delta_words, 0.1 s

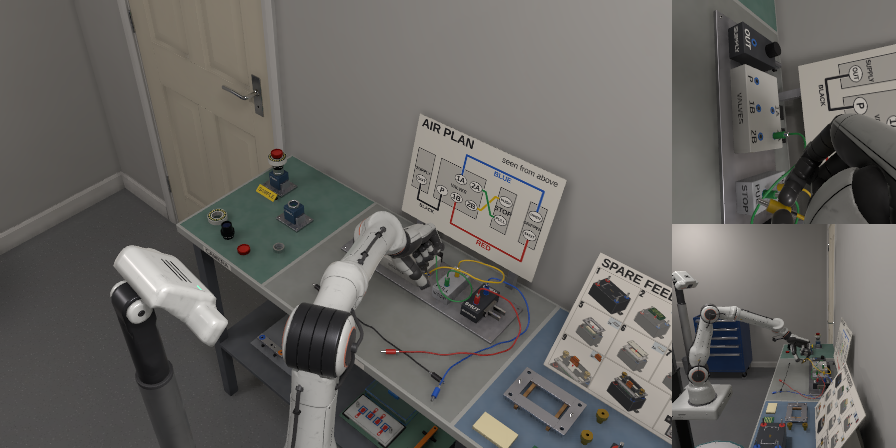R 206 1182 1132, 53 84 -12, 10 8 99, 0, tips 24 52 154, 26 78 156, 10 64 89, -14 61 79, -31 59 72. Base. Camera 1307, -1 66 75, 100 1 0

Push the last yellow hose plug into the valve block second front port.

R left 5 up 7 away 30 cw 2 tipright 9 open 1t502512495i502490494m500500500r500500500l501500500 B500500500
